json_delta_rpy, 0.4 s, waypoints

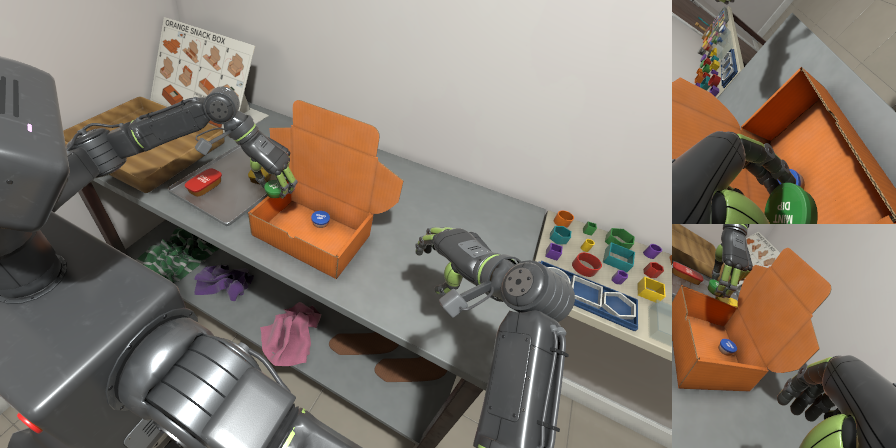R 429 -366 1037, 22 27 -94, 61 71 35, 60, tips 15 9 125, 21 84 125, 4 84 125, -13 85 121, -27 87 110. L 521 54 972, 17 1 -99, -6 100 0, 42, tips 15 -18 124, 24 -74 125, 6 -76 125, -10 -43 56, -22 -42 51. Base. Camera -41 -400 1564, 64 32 -70, 49 -87 6

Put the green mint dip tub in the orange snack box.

{"right": {"position": {"x": 0.0, "y": 0.2, "z": 0.1}, "thumb": {"thumb_x": 0.1, "thumb_y": -0.1, "thumb_z": 0.0}, "index": {"index_x": 0.0, "index_y": 0.2, "index_z": 0.0}, "middle": {"middle_x": 0.0, "middle_y": 0.2, "middle_z": 0.0}, "ring": {"ring_x": 0.1, "ring_y": -0.3, "ring_z": 0.0}, "little": {"little_x": 0.1, "little_y": 0.0, "little_z": 0.0}}, "left": {"position": {"x": 0.9, "y": -89.4, "z": -37.9}, "rotation": {"roll": -0.2, "pitch": -0.4, "yaw": -3.5}, "grip": 0.28, "thumb": {"thumb_x": 1.2, "thumb_y": -20.3, "thumb_z": -4.1}, "index": {"index_x": -1.3, "index_y": 10.2, "index_z": -1.7}, "middle": {"middle_x": -0.2, "middle_y": 10.7, "middle_z": -2.6}, "ring": {"ring_x": -0.2, "ring_y": -0.3, "ring_z": -0.1}, "little": {"little_x": 0.4, "little_y": 0.0, "little_z": -0.1}}, "base": {"forward": -0.1, "left": -0.1, "turn_left": 0.0}}
